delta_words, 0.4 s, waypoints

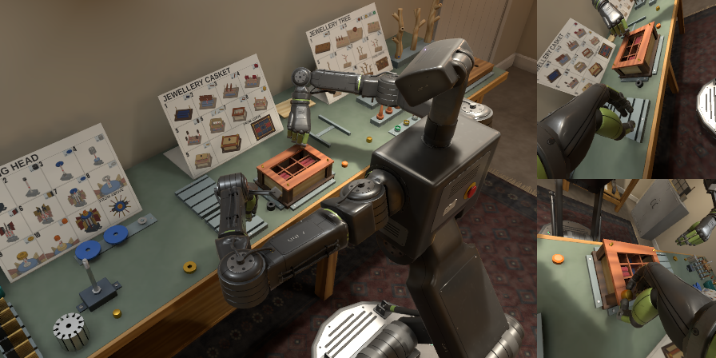R 103 1043 1345, -6 100 4, -3 4 -100, 9, tips 17 30 107, 18 63 109, 6 43 74, -10 40 66, -22 39 59. L -62 1000 972, 1 100 0, -13 0 -99, 13, tips 15 -33 124, 23 -61 125, 6 -61 126, -9 -40 66, -21 -39 59. Base. Camera 1125, -1 67 75, 100 1 0

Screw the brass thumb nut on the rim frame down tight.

R down 1 away 1 tipnear 2 cw 39 tipleft 1 close 9t501507496i502491495m500500497r500500497l501501498 L right 0 tipaway 0t500501500i501499501m500500500r500500500l500500500 B500500500
